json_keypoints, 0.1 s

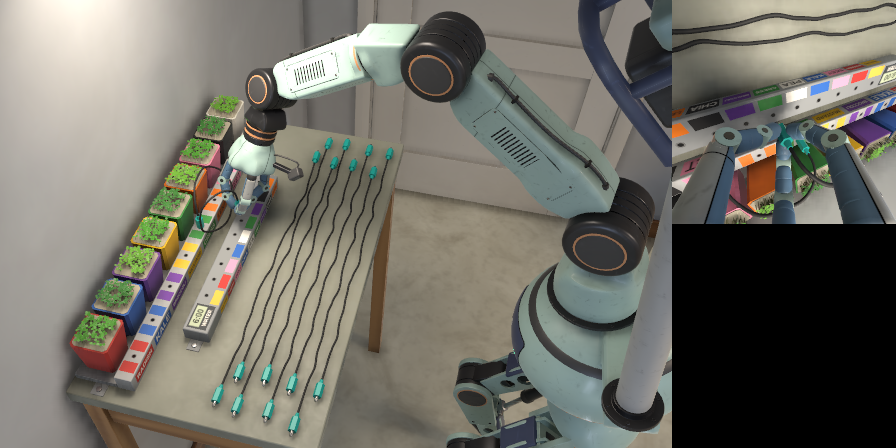R 619 -56 924, 24 34 -91, 57 71 41, 7, tips 0 -12 144, 9 6 144, -10 5 144. Base. Camera 214 810 1909, 16 -65 -74, -97 -23 0
{"arm": {"points": [590.3, -96.8, 1032.8, 611.0, -65.3, 918.1, 626.4, -46.4, 929.2], "thumb": [0.0, -12.4, 143.9], "index": [9.1, 5.7, 144.4], "middle": [-9.8, 5.1, 144.2]}, "base": [0.0, 0.0, 0.000]}

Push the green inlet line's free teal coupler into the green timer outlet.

{"arm": {"points": [589.5, -96.3, 1018.1, 601.3, -76.7, 896.8, 634.0, -35.6, 920.3], "thumb": [0.0, 17.0, 122.3], "index": [-28.7, -13.7, 107.4], "middle": [29.2, -12.9, 106.2]}}
